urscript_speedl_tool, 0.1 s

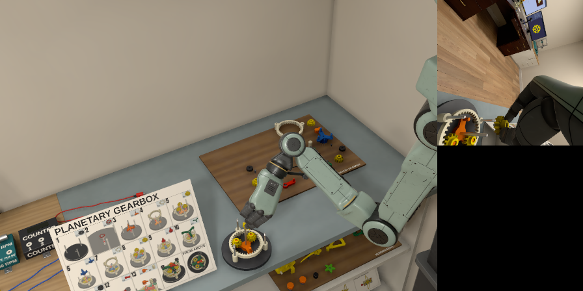R 6 1110 984, -56 82 7, -18 -4 -98, 3, tips 19 39 148, 22 70 150, 8 53 81, -13 50 71. Base. Camera 1271, -5 64 77, 100 8 0

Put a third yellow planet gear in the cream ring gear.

speedl(in_tool([0.112, 0.008, 0.157, 0.00, 0.00, 0.00]), a=5)
rq_move(255)
set_thumb([0.000, 0.000, 0.000])
set_index([0.000, 0.000, 0.000])
set_middle([0.000, 0.000, 0.000])
set_ring([0.000, 0.000, 0.000])
set_base([0.000, 0.000, 0.00])
